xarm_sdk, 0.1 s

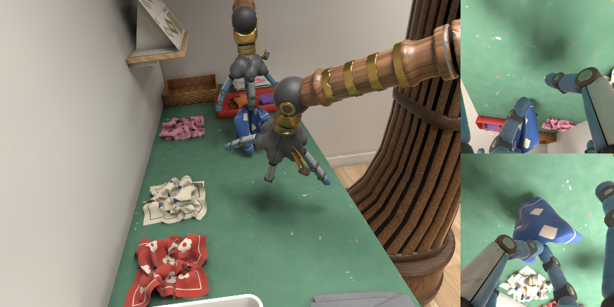R 603 24 209, 0 0 -100, -2 100 0, 0, tips 0 -1 172, 116 0 177, 0 13 181, -116 0 177. L 579 331 139, 8 -42 -91, 47 81 -33, 40, tips 0 30 179, 146 0 158, 0 -30 179, -146 0 158. Base. Camera 706 1048 644, -1 -85 -52, -99 7 -10
right.set_servo_cartesian([603.2, 24.0, 209.0, -180.0, -0.3, -179.1])
right.set_gripper_position(0)
right.move_thumb(0.0, -0.7, 172.1)
right.move_index(115.7, -0.2, 177.0)
right.move_middle(-0.4, 13.0, 180.8)
right.move_ring(-115.9, -0.3, 176.7)
left.set_servo_cartesian([578.6, 330.6, 139.1, -159.8, 15.0, 155.2])
left.set_gripper_position(176)
left.move_thumb(0.0, 30.2, 178.8)
left.move_index(145.5, 0.0, 158.1)
left.move_middle(-0.1, -29.9, 179.1)
left.move_ring(-145.7, -0.1, 157.6)
base.move(0.0, 0.0, 0.0)

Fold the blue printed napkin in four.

right.set_servo_cartesian([602.6, 20.4, 205.2, -180.4, -0.3, -179.1])
right.move_thumb(0.0, 6.8, 166.8)
right.move_index(115.1, -0.2, 176.6)
right.move_middle(-0.3, -20.2, 157.1)
right.move_ring(-116.0, -0.3, 176.7)
left.set_servo_cartesian([578.5, 330.7, 139.0, -159.8, 15.0, 155.3])
left.move_thumb(0.0, 30.6, 178.8)
left.move_index(145.8, 0.0, 157.8)
left.move_middle(-0.1, -29.7, 179.1)
left.move_ring(-145.8, -0.1, 157.5)
base.move(0.0, 0.1, 0.0)
